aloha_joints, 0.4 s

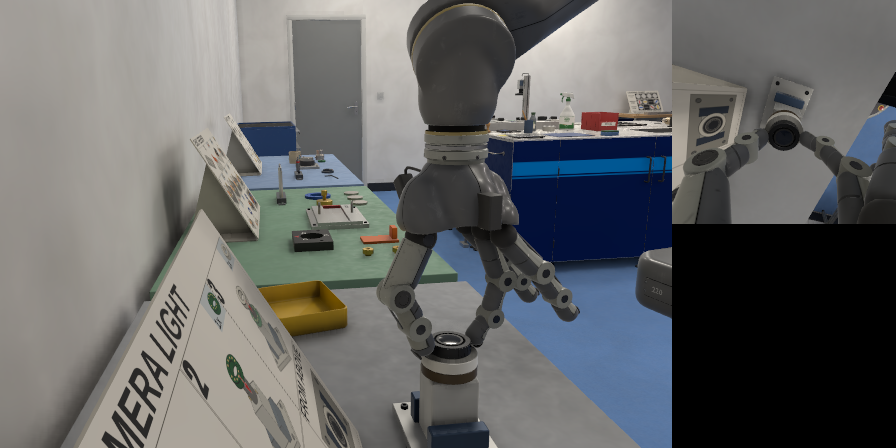R joints -23 21 -16 99 -13 71 161, 586 92 132, 0 0 -100, -100 -6 0, 41, tips 0 -33 176, 30 124 157, 0 31 178, -30 124 157. Torso joints 692. Base. Camera 865 568 376, -30 -92 -23, -95 32 -2
[-0.402, 0.367, -0.283, 1.730, -0.227, 1.244, 2.817, 0.27, 0.000, -0.033, 0.176, 0.030, 0.124, 0.157, 0.000, 0.031, 0.178, -0.030, 0.124, 0.157, 0.692, 0.000, 0.000, 0.000]

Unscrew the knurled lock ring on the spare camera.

[-0.329, 0.363, -0.195, 1.727, -0.262, 1.245, 2.339, 0.14, 0.000, -0.017, 0.171, 0.030, 0.117, 0.163, 0.000, 0.004, 0.169, -0.030, 0.118, 0.163, 0.692, 0.000, 0.000, 0.000]
